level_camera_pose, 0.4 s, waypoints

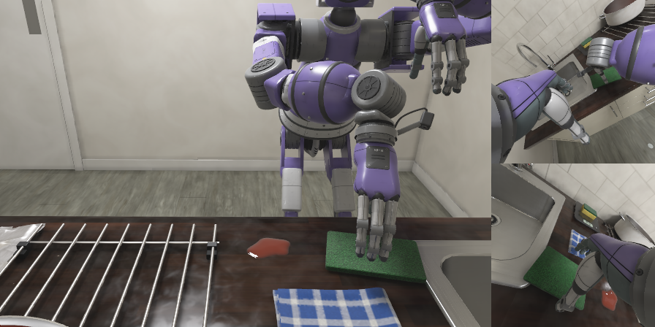R 212 358 517, 0 100 -1, -22 -1 -98, 96, tips 15 -17 120, 21 112 120, 4 113 121, -13 114 117. L 343 161 725, 0 100 0, -1 0 100, 96, tips 15 12 123, 21 -106 124, 4 -106 125, -13 -107 122. Camera 411, 0 42 91, 100 -1 0
R553590379500600499478499402096t500500500i500500500m500500500r500500500 L586540431500600500499500600096t500500500i500500500m500500500r500500500

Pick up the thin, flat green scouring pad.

R553601379t500498499i500501499m500501500
